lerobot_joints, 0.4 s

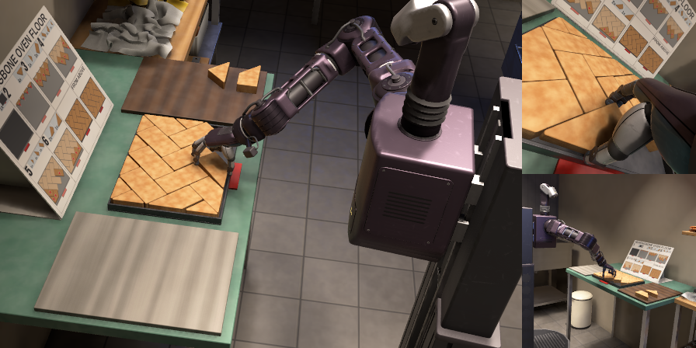R joints 65 75 -101 122 15 -51 89, 441 -282 836, 12 1 -99, 99 -12 11, 69, tips 12 -1 104, 20 77 106, 5 83 105, -8 36 47, -19 36 43. Torso joints 662. Base. Camera 158 907 1876, 11 -75 -65, -97 -21 8
{"j1.pos": 65.2, "j2.pos": 74.9, "j3.pos": -100.7, "j4.pos": 122.1, "j5.pos": 14.9, "j6.pos": -51.4, "j7.pos": 88.5, "grip.pos": 85, "thumb_x.pos": 12.3, "thumb_y.pos": -1.2, "thumb_z.pos": 104.3, "index_x.pos": 19.9, "index_y.pos": 76.9, "index_z.pos": 105.6, "middle_x.pos": 4.6, "middle_y.pos": 83.0, "middle_z.pos": 105.0, "ring_x.pos": -8.3, "ring_y.pos": 35.9, "ring_z.pos": 47.0, "little_x.pos": -18.5, "little_y.pos": 35.6, "little_z.pos": 42.6, "t1.pos": 662.3, "forward.pos": 0.0, "left.pos": 0.0, "turn_left.pos": 0.0}

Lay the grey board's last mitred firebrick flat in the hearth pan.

{"j1.pos": 64.9, "j2.pos": 75.0, "j3.pos": -100.6, "j4.pos": 122.4, "j5.pos": 13.9, "j6.pos": -51.5, "j7.pos": 89.2, "grip.pos": 97, "thumb_x.pos": 12.2, "thumb_y.pos": -6.0, "thumb_z.pos": 104.2, "index_x.pos": 20.1, "index_y.pos": 82.3, "index_z.pos": 105.6, "middle_x.pos": 4.6, "middle_y.pos": 87.6, "middle_z.pos": 105.1, "ring_x.pos": -8.4, "ring_y.pos": 35.1, "ring_z.pos": 47.6, "little_x.pos": -18.3, "little_y.pos": 35.7, "little_z.pos": 42.5, "t1.pos": 662.4, "forward.pos": 0.0, "left.pos": 0.1, "turn_left.pos": 0.0}
